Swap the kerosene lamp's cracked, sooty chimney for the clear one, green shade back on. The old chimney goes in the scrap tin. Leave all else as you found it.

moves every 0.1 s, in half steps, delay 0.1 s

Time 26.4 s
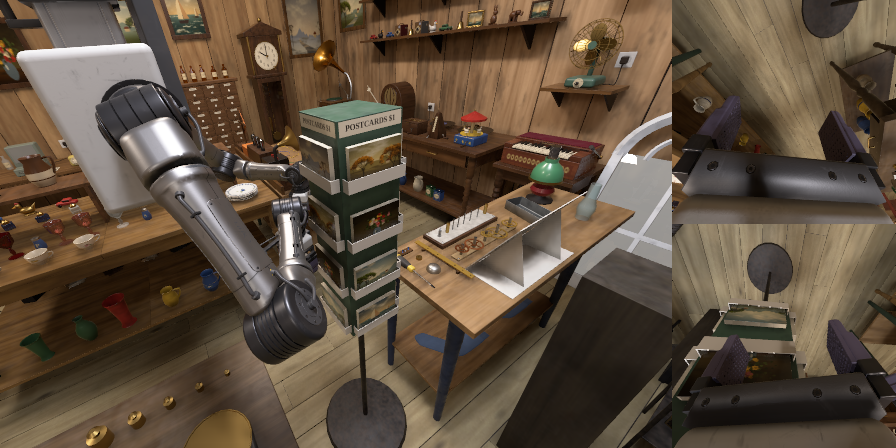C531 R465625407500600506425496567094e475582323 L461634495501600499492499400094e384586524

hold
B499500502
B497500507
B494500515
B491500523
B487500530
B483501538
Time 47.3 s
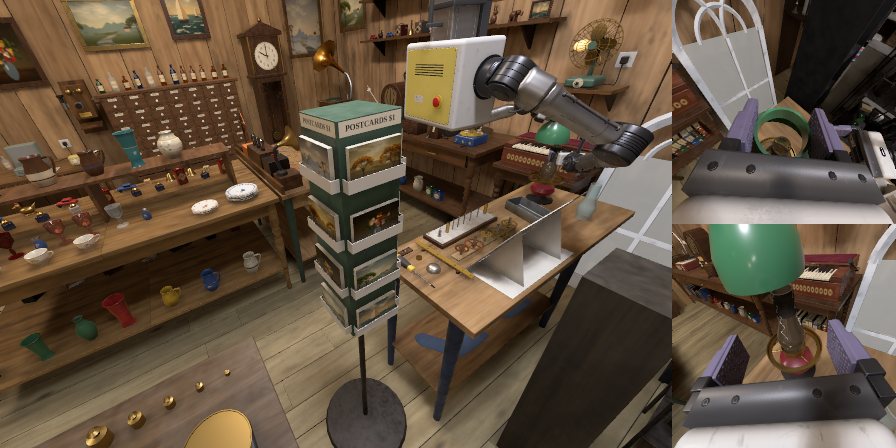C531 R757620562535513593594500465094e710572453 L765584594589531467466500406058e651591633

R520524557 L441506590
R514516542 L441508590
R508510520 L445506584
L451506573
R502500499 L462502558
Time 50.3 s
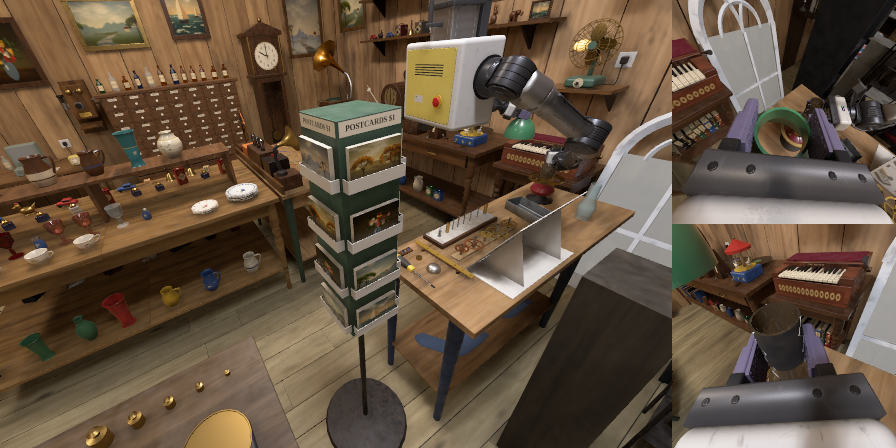C531 R768629590535514593594500465042e715576491 L745586623589531467465500406058e627588659

R500462500498500501500
R499442498494500500500
R494436496486496501500
R485448489470490501500
R473466480453486501500
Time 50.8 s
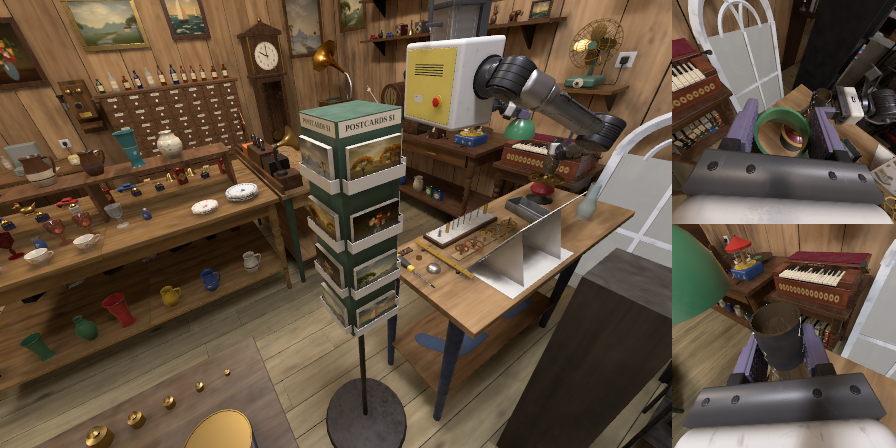C531 R767617589533521592594498466042e717571483 L745586623589531467465500406058e627587659

R462486474443486503500
R455502468441484504500
R449520464441484504500
R448530460441484504500e524432508
R442546456439484504500e519444516
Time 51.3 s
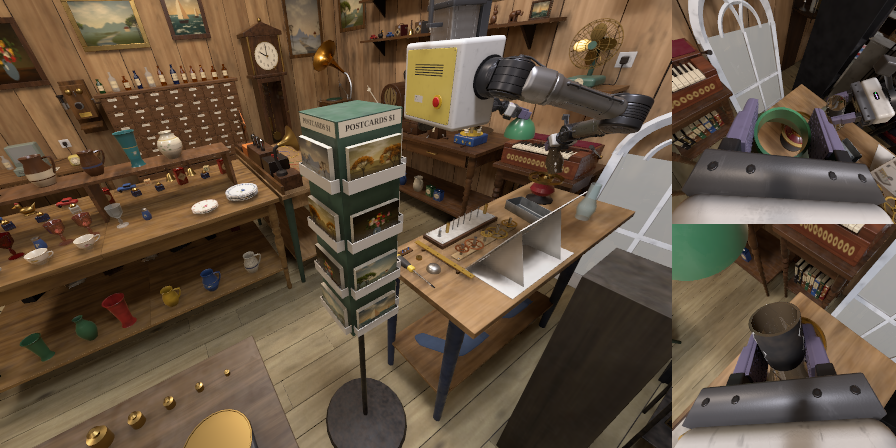C531 R757617581521563574598487483042e724556476 L745586623589531467465500406058e627588659

R442556456439484504500e514462531
R441570454439484504500e509480539
R441578454441484504500e505494552
R441590454441486504500e501510562
R445596457441486504500e494524573
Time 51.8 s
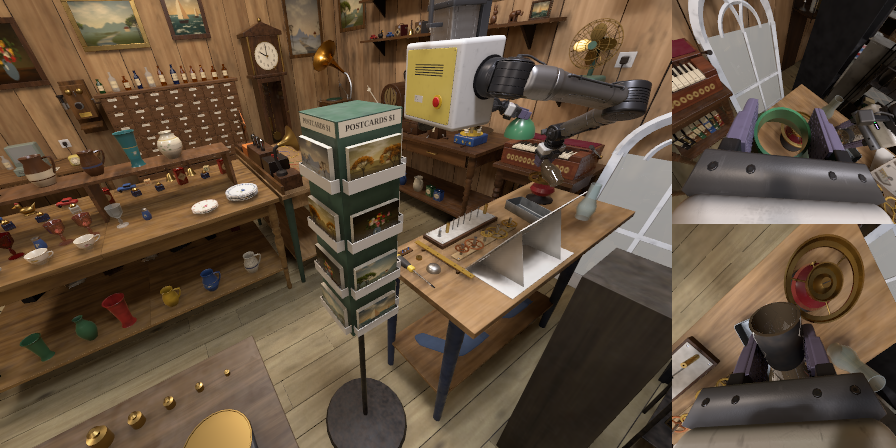C531 R742633569511593535599487504042e727547483 L745586623589531467465500406058e627588659

R450602459443486503500e488536578
R455604462445486502500e479546583
R461602466449486503500
R468594474456488502500
R477574481467492502500
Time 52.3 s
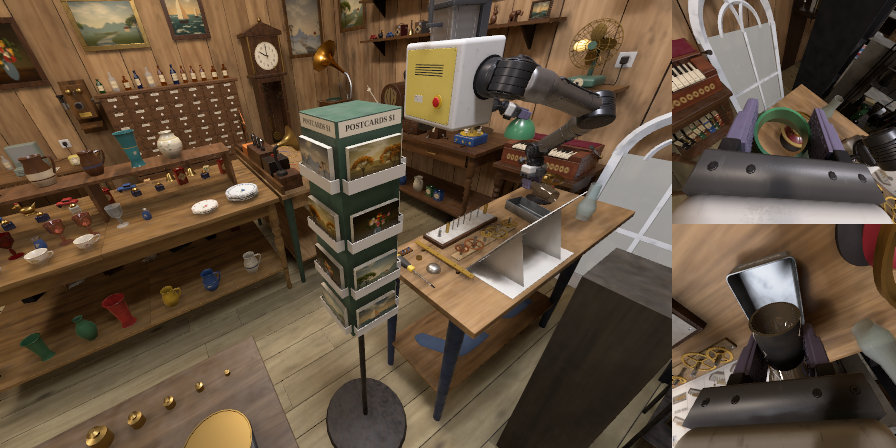C531 R730659560507599489598496520042e723557502 L745586623589531467465500406058e627588659

R484552487475494501500
R493526492
R499510498496498500500
R502500499
hold
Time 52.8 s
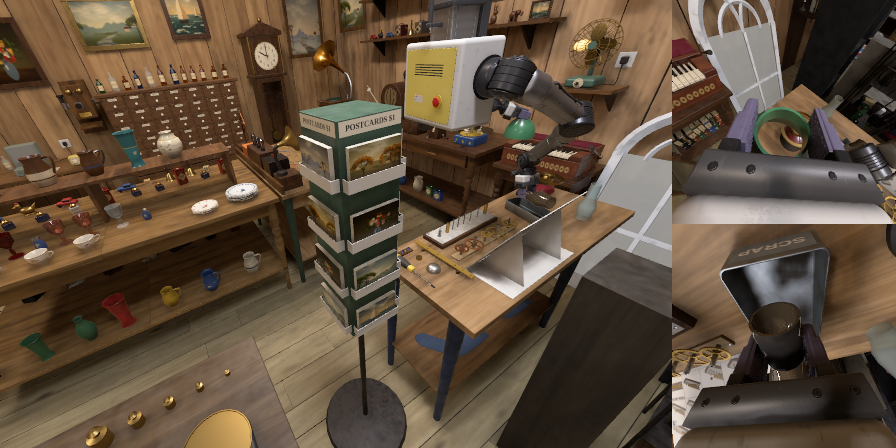C531 R727669557506596474597500524042e717566512 L745586623589531467465500406058e627588659

R501502502
R503518501500502500500
R503536501500504500500
R503552503
R503560501500502500500
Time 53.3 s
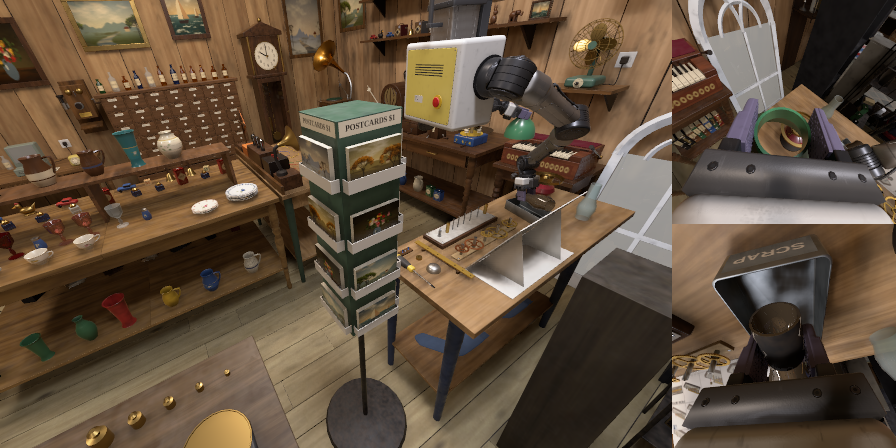C531 R728674557506596474597500523042e715569513 L745586623589531467465500406058e627588659

R503554501
R500542500
R501530502
R500524500
hold
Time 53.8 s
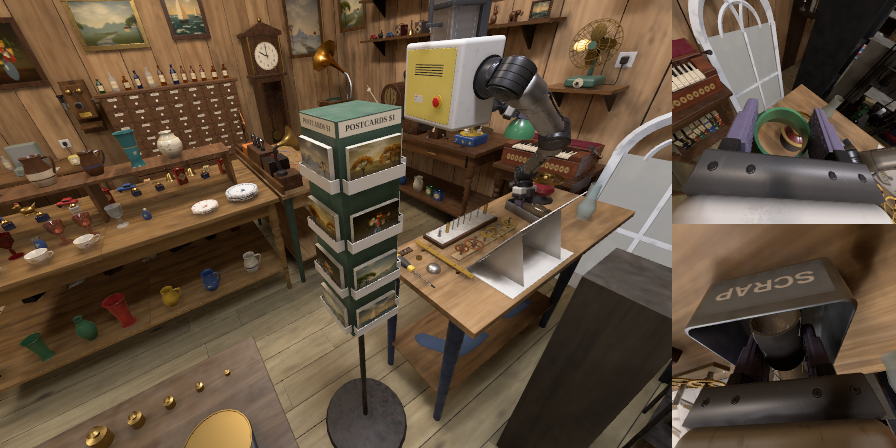C531 R728685557505596474598500522042e706580518 L745586623589531467465500406058e627588659

R500504500
hold
R502500499
R500500500500500500512
hold
hold
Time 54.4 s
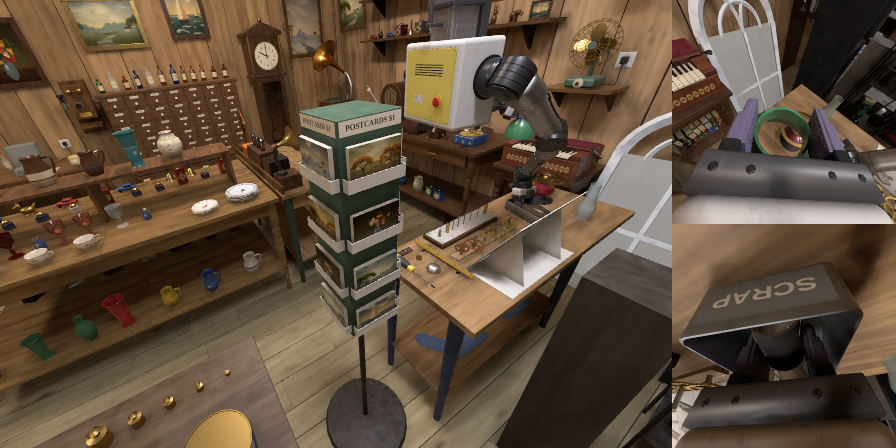C531 R728686558506596474598500522042e704581519 L745586623589531467465500406058e627588659

hold
hold
hold
R501496502
R501480502
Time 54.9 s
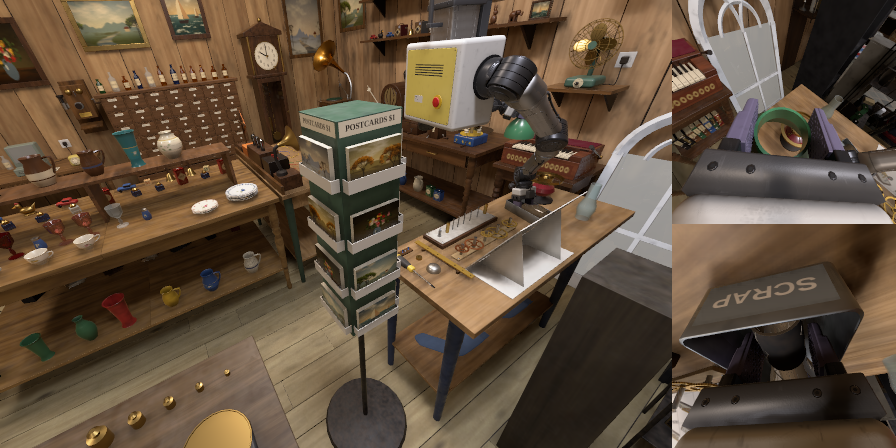C531 R728686558506596474598500522054e704581519 L745586623589531467465500406058e627588659

R502458499
R504432499502502499500
R506414498506506498500
R516406496516518496500
R529404491526530494500
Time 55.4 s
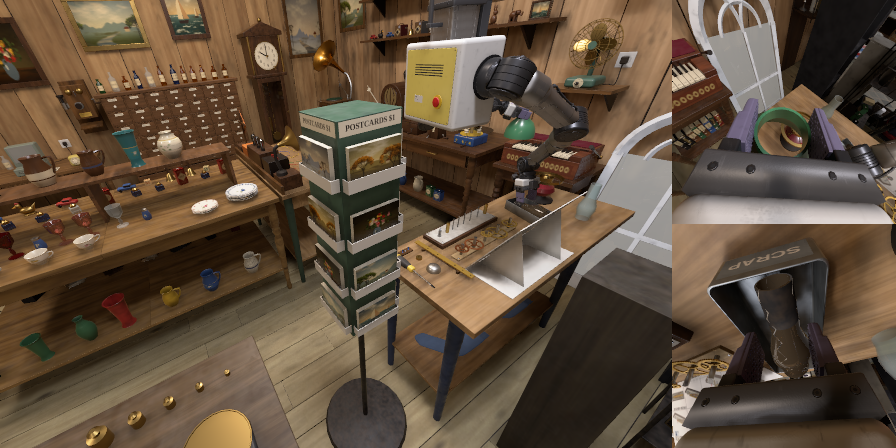C531 R728671558506597477598498519054e714571513 L745586623589531467465500406058e627588659

R545408483529536493500e549424416
R556414478529536493500
R565422475529534493500
R572426470529532493500
R578434468529532493500
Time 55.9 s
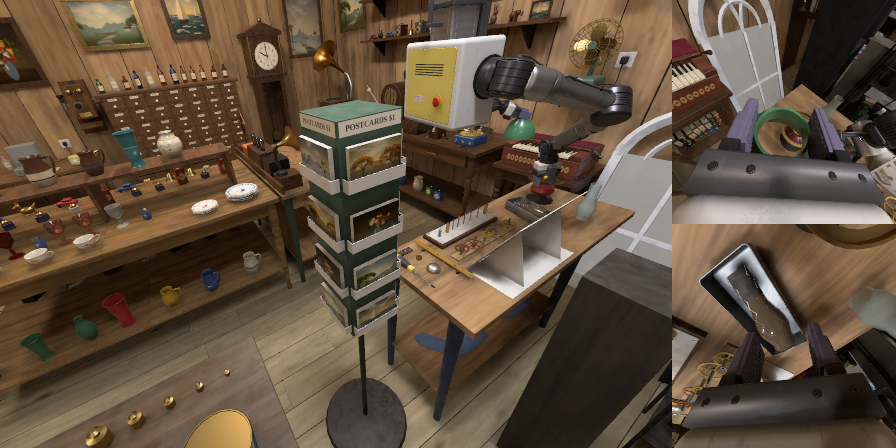C531 R742649552510600500599490488054e726553492 L745586623589531467465500406058e627587659

R581440466528532494500
R586452462527534492500
R592460460529534491500
R595476458531536492500
R597490458533536491500e490510459
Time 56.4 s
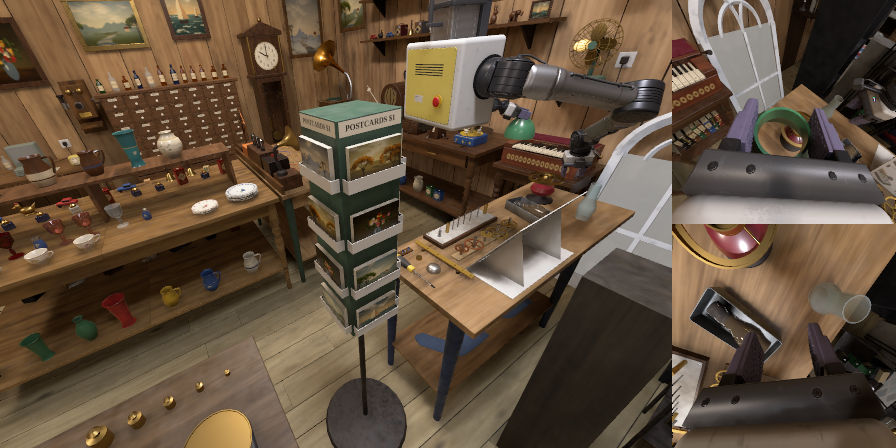C531 R763636543520596521590491457054e726546473 L745586623589531467465500406058e627587659

R588512461531534490500e488524475
R578526468529532491500e490532491
R557532476523526493500e489534500
R539528485515518494500e491530504
R519518493507508497500
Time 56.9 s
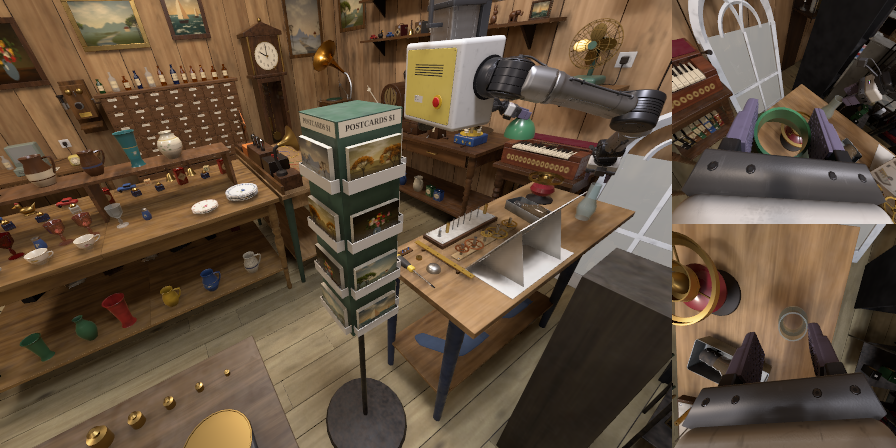C531 R783640534534587536574499433054e724552467 L745585623589531467465500406058e627588659

hold
hold
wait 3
R501500502
hold
hold
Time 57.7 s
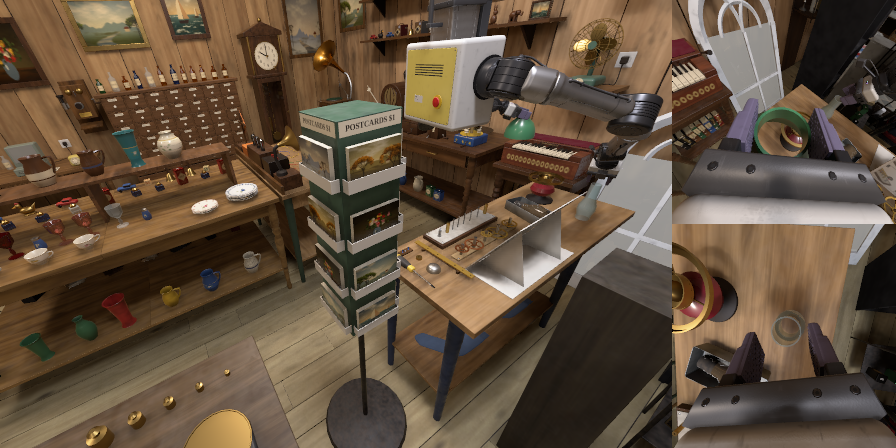C531 R784642534535586537573500431054e723555467 L745586623589531467465500406058e627588659

hold
R504518505500502500508
R510538509
R511556513
R513562512
R513556510
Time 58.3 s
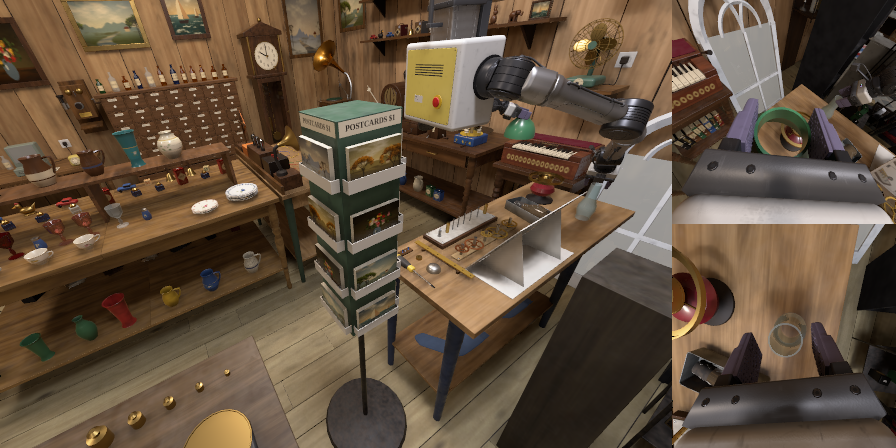C531 R786648535535586537572500431062e722560473 L745586623589531467465500406058e627588659

R512542508
R508522503
R503508501
hold
hold
